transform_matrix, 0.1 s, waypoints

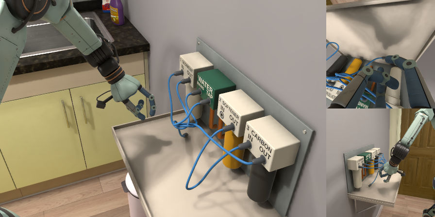R 417 323 956, 47 -28 -84, 47 88 -3, 31, tips 0 29 102, 18 10 146, -18 10 147. Camera 270 -487 1564, 20 79 -58, 97 -26 -2
matrix: -0.748 0.466 0.473 0.417 0.375 0.884 -0.279 0.323 -0.548 -0.031 -0.836 0.956; gripper: 0.031; thumb: 0.000 0.029 0.102; index: 0.018 0.010 0.146; middle: -0.018 0.010 0.147

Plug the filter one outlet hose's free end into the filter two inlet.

matrix: -0.803 0.376 0.463 0.449 0.243 0.915 -0.321 0.325 -0.544 -0.146 -0.826 0.926; thumb: 0.000 0.028 0.102; index: 0.019 0.010 0.146; middle: -0.019 0.010 0.146
